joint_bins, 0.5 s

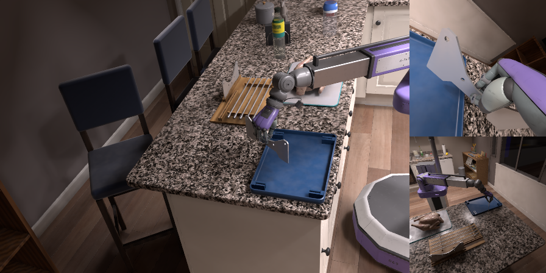R joints -57 95 216 13 -59 -29, 445 698 121, 8 1 -100, 15 99 2, 0, tips 15 41 122, 21 55 121, 5 54 122, -12 53 119, -28 52 107. Torso joints 672. Base. Camera -232 1699 1072, 57 -57 -59, -78 -61 -16

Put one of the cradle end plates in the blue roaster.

102 127 150 143 119 92 0 128 128 128 128 128 128 128 128 128 128 128 128 128 128 128 128 128 128 128
